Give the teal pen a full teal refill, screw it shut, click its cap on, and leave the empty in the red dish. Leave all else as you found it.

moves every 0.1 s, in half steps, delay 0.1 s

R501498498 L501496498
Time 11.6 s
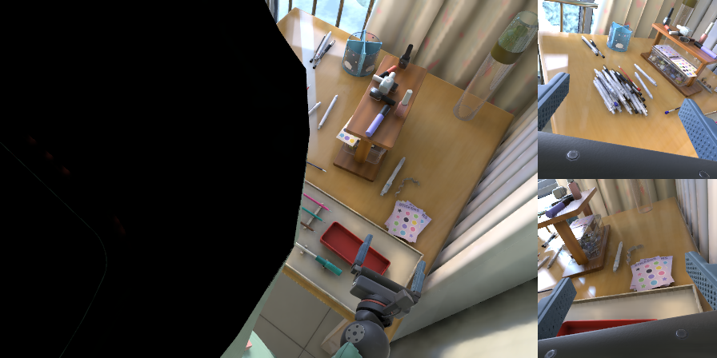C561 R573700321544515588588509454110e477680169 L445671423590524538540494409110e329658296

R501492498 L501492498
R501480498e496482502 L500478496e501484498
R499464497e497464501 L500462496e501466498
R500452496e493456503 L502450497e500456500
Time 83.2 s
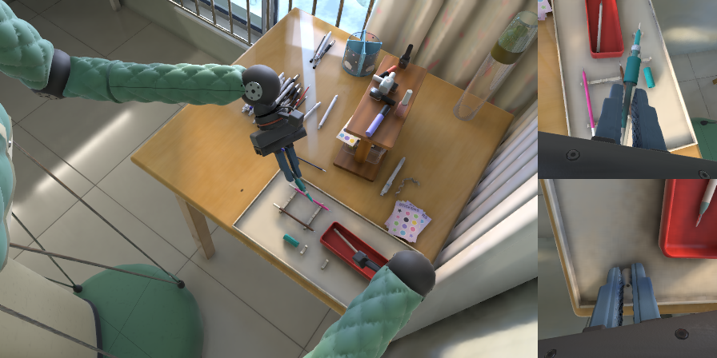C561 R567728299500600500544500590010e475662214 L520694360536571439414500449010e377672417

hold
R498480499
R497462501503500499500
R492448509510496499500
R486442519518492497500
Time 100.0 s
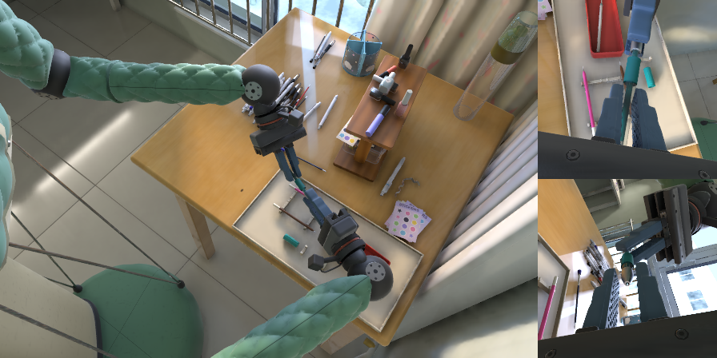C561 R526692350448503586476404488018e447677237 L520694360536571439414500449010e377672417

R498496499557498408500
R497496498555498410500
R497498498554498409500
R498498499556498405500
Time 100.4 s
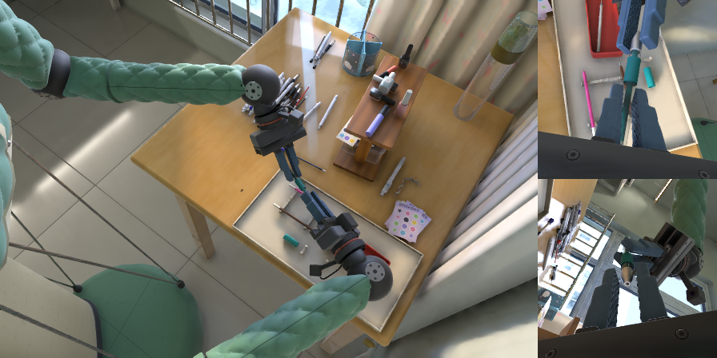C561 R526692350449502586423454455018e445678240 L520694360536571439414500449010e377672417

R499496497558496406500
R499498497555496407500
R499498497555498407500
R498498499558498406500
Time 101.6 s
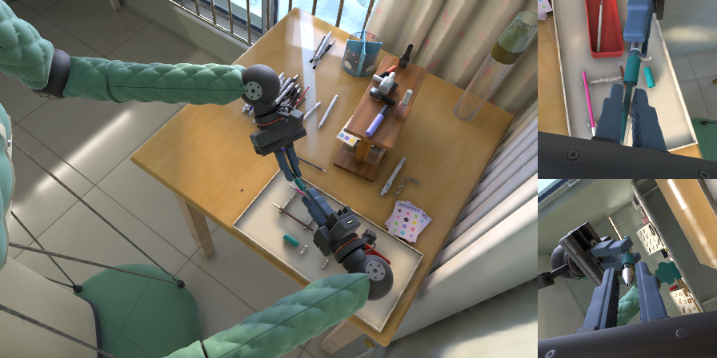C561 R526692350448502585475595482018e442679245 L520694360536571439414500449010e377672417

hold
hold
hold
R498498499487502520500
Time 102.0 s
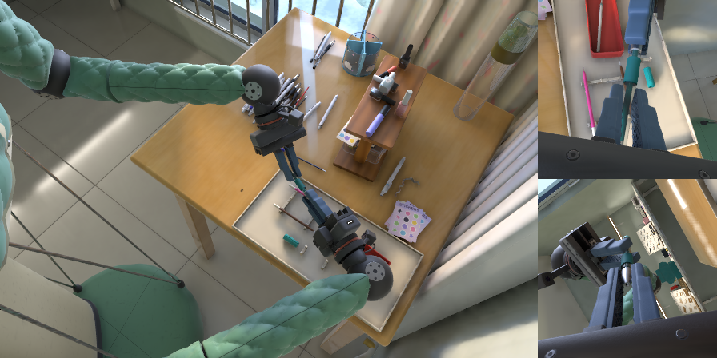C561 R526692350448502585474595482010e442679245 L520694360536571439414500449010e377672417

R498498499464502558500
R499496497449502583500
R499496497443502592500
R499498497445502593500
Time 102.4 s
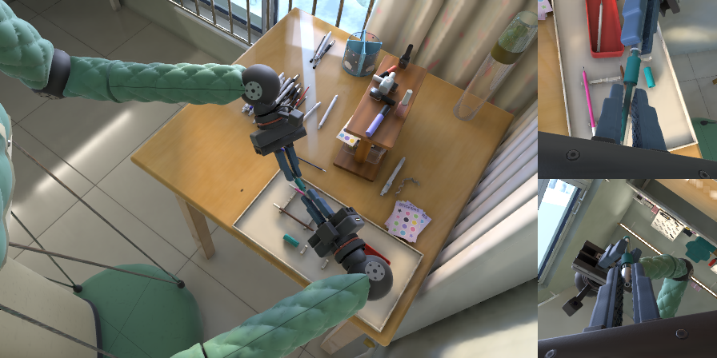C561 R526692350448502586425547453010e443679243 L520694360536571439414500449010e377672417

R499498497446504591500
R498498499445502590500
R498498499443502592500
R498496499443502592500
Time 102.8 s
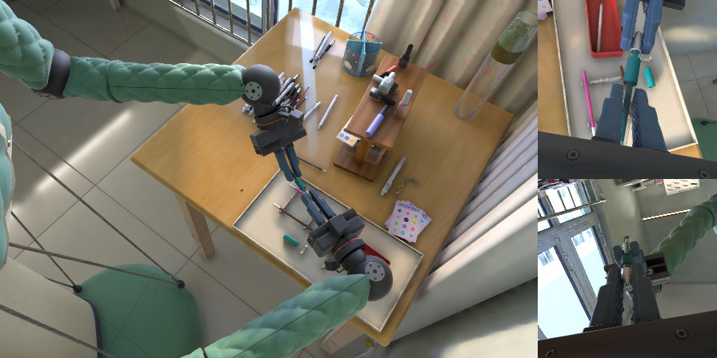C561 R526692350448502586416477450010e445678241 L520694361536571439414500449010e377672417

R499498497443502592500
R499498497445502590500
R499498497445504593500
R498498499445504593500
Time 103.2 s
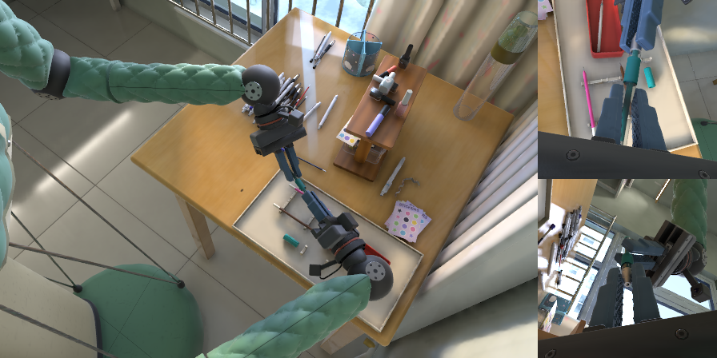C561 R526692350449502586457413477010e446677238 L520694360536571439414500449010e377672417

R497498498443502592500
R499496497443502592500
R499498497444502595500
R499498497444502595500
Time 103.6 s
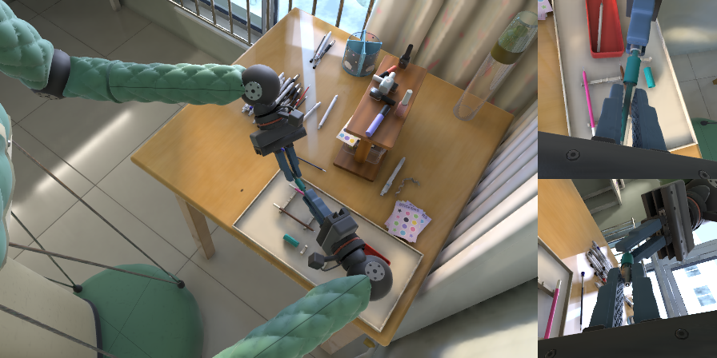C561 R526692350449502586526405518010e449676234 L520694360536571439414500449010e377672417

R498496499443502592500
R498496499443502592500
R499496497445502593500
R499498497445504593500
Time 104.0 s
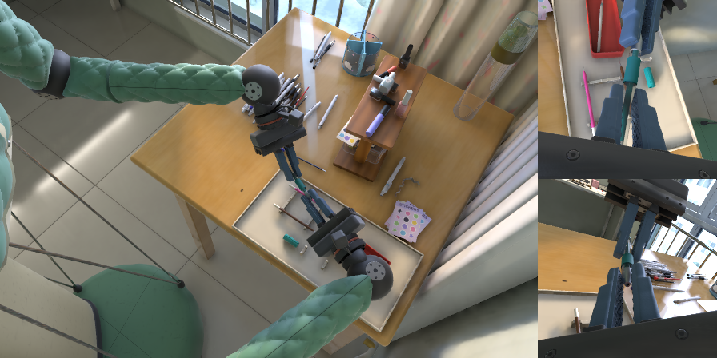C561 R526692350448502586578460548010e452675230 L520694360536571439414500449010e377672417

R499498497443502592500
R499498497446502591500
R498498499445504590500
R499496497445504590500
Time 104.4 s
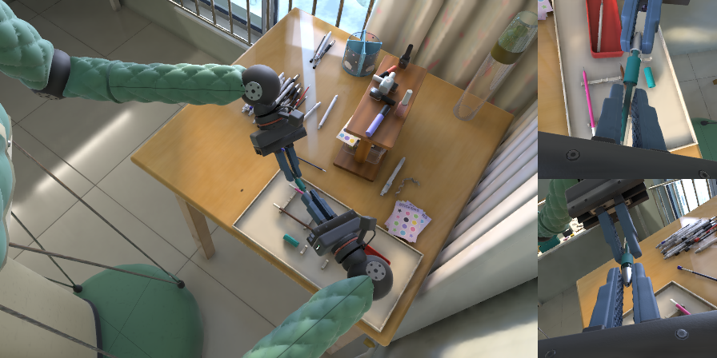C561 R526692350449503586575550543010e455673226 L520694360536571439414500449010e377672417

R499496497446502591500
R499498497446502591500
R498498499442502594500
R498496499456502572500
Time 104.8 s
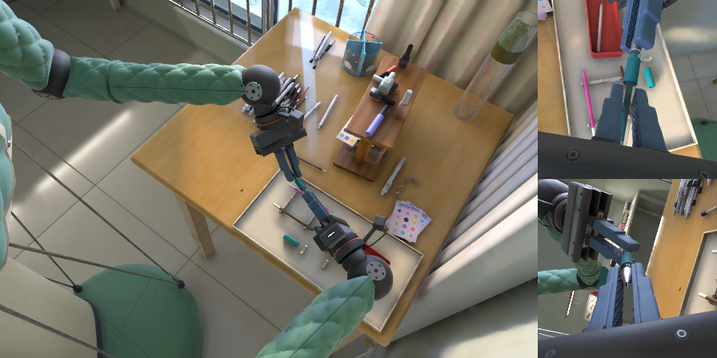C561 R526692350448502585528595514010e460671221 L520694360536571439414500449010e377672417

R499496497480502532500
hold
hold
R498498499500500500510
R498498499500500500507
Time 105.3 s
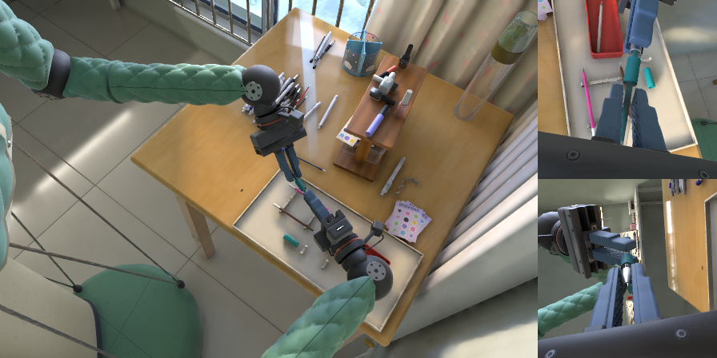C561 R526692350448502586514599506010e461670220 L520694360536571439414500449010e377672417

hold
hold
R498498499504500493500
R498498499524500461500
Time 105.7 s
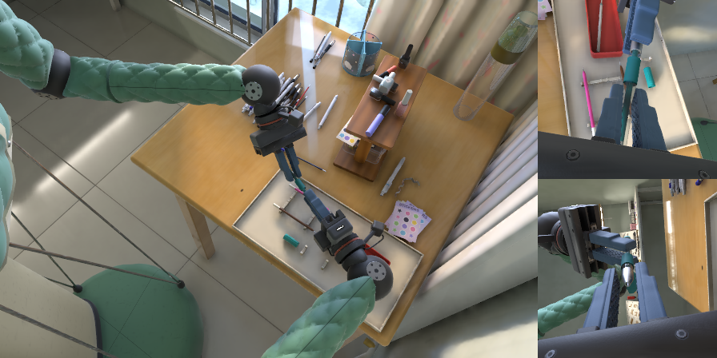C561 R526692350448502586514599506017e461670220 L520694360536571439414500449010e377672417

R498496499546498425500
R498496499553496410500
R498498499554498409500
R497498501557498408500
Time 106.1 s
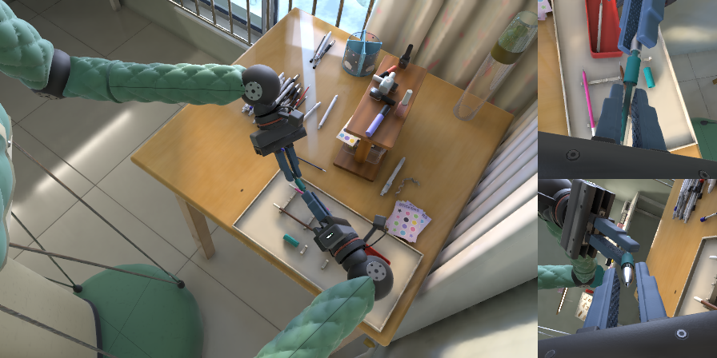C561 R526692350449503586569561539017e456673225 L520694360536571439414500449010e377672417

R497498498557496408500
R498496499556498405500
R498496499555498410500
R498498499555496410500
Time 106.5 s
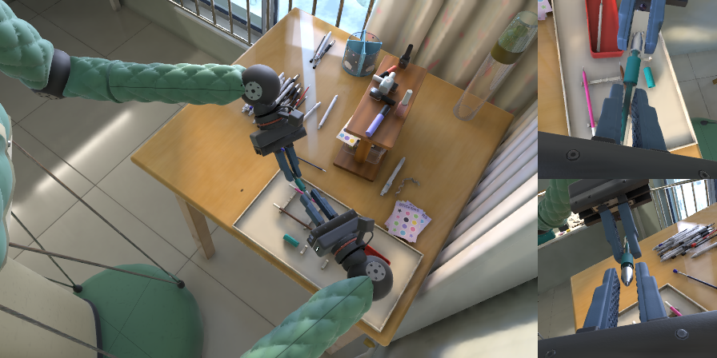C561 R526692350449502586586492551017e452675229 L520694360536571439414500449010e377672417

R498498499554498409500
R498498499556498405500
R498498499556496405500
R498496499557496408500
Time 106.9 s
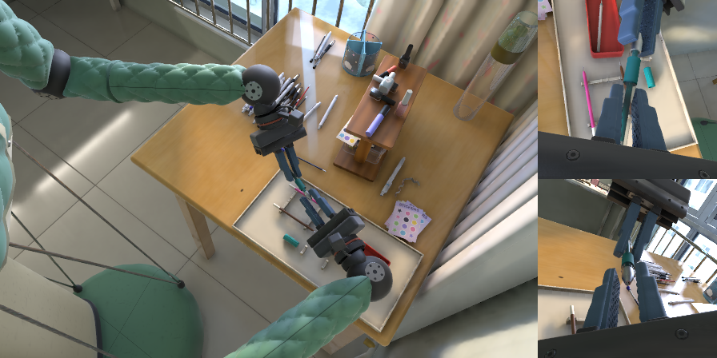C561 R526692350448503586545416530017e449676234 L520694360536571439414500449010e377672417

R498496499557498408500
R498498499555498407500
R498498499555498407500
R498498499558496406500
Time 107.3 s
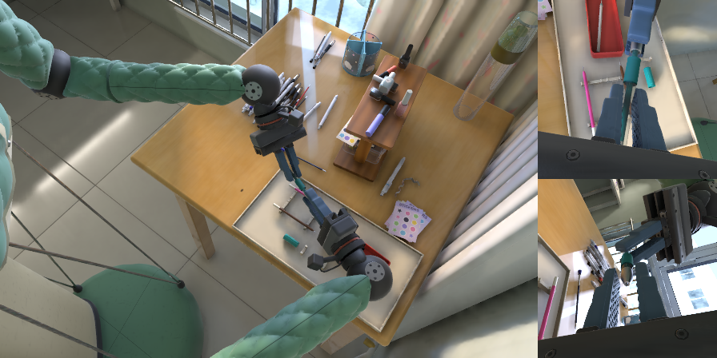C561 R526692350449502586476404488017e447677237 L520694360536571439414500449010e377672417

R497498498557496408500
R499496497555498407500
R499496497554498409500
R498498499558498406500
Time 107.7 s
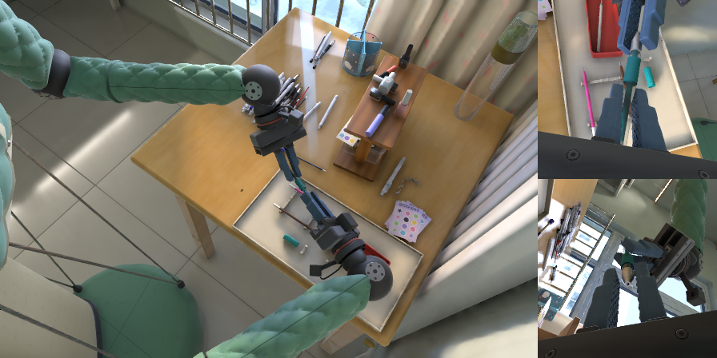C561 R526692350448502586423454455017e445678240 L520694360536571439414500449010e377672417

R498498499557498408500
R498498499555498407500
R498496499554498409500
R498496499555498407500
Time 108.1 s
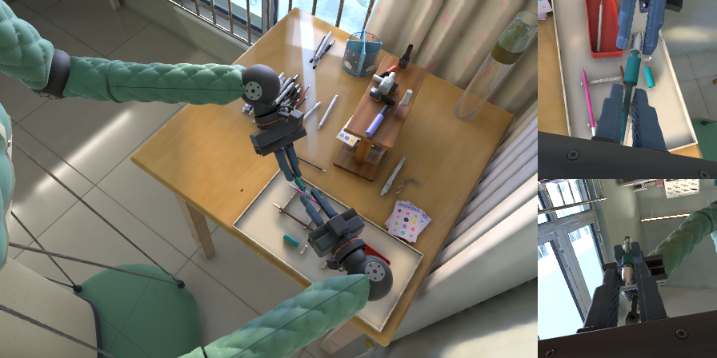C561 R526692350449502586417524450017e443678243 L520694360536571439414500449010e377672417

R499496497557498408500
R499498497558496406500
R499498497553498410500
R499498497532498444500
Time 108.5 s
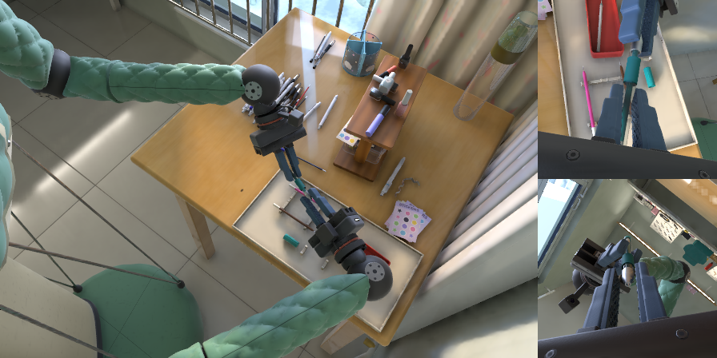C561 R526692350448502586460588473017e442679245 L520694360536571439414500449010e377672417

R497498498512500481500
hold
R497496498500500500482
R499496497
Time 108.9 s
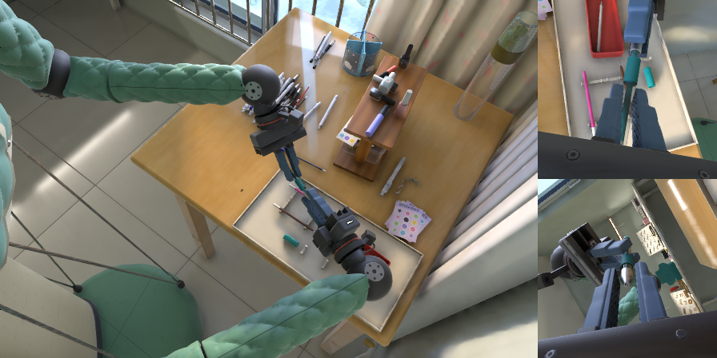C561 R526692350449502586475595482012e442679245 L520694360536571439414500449010e377672417

hold
hold
R499498497496500507500
R499496497478502540500
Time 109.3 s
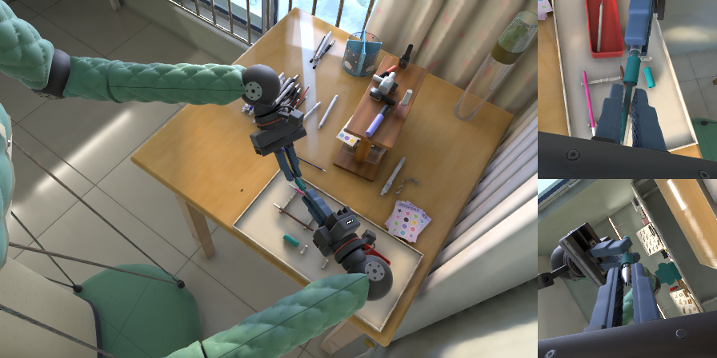C561 R526692350448503586473594481010e442679245 L520694360536571439414500449010e377672417

R499496497457502574500
R499498497447502587500
R499498497446502589500
R499498497447504590500
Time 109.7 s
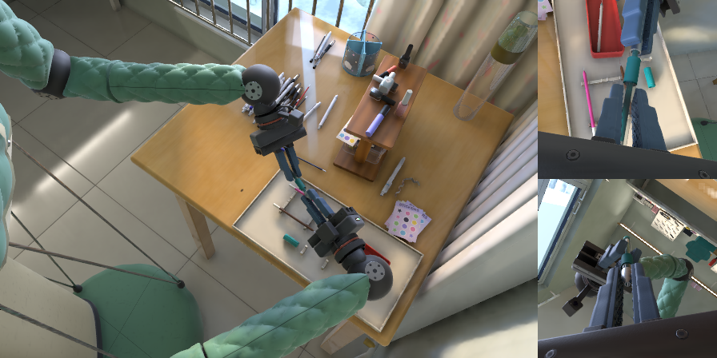C561 R526692350448503585426548454010e443678243 L520694360536571439414500449010e377672417

R499496497446504591500
R499496497445502590500
R499498497445502590500
R499498497447502590500
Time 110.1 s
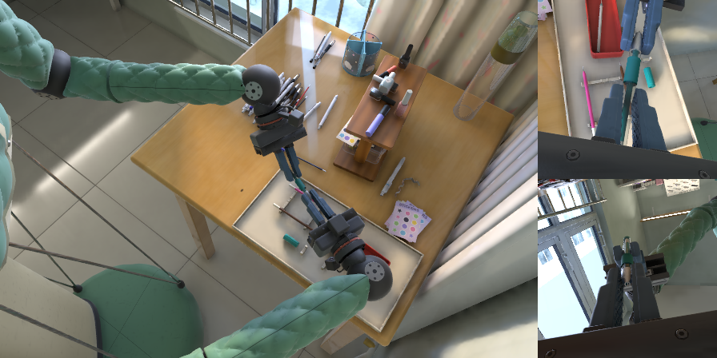C561 R526692350448503586418470451010e445678241 L520694360536571439414500449010e377672417

R499498497445504593500
R499496497445502590500
R499498497446502589500
R499498497445502590500e511498497
